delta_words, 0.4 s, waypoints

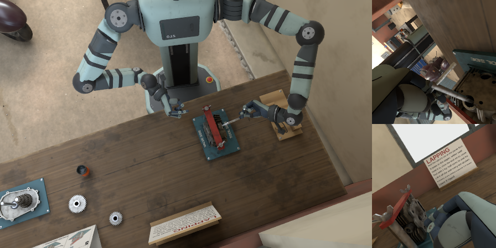R -27 1235 454, 97 17 -16, -16 2 -99, 0, tips 17 37 67, 15 40 104, 5 37 62, -8 34 55. L 191 1193 416, -91 28 -30, 22 -28 -93, 0, tips 12 -52 97, 18 -36 103, 4 -25 95, -9 -37 47. Base. Camera 1335, -2 95 31, 100 2 0

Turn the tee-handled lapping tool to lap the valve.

R up 1 away 1 tipleft 1t500500500i500499500m500500500r500500500 L right 3 down 11 away 19 tipnear 49 cw 15 tipright 17t507480485i496515491m499502498r500501500 B500500500
